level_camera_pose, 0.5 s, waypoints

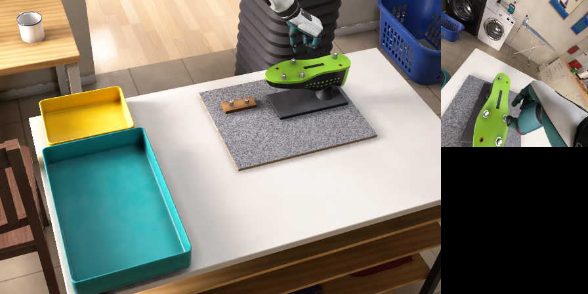R 273 1020 1409, 0 100 0, 100 0 7, 12, tips 15 28 124, 15 65 126, 6 44 74, -10 40 66, -22 39 60. Base. Camera 2097, 3 71 70, 100 -4 0
R568755602500600500600500507012t500500500i500500500m500500500r500500500l500500500 B500500500

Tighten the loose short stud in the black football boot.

R564766611500600500597500526012i500501500
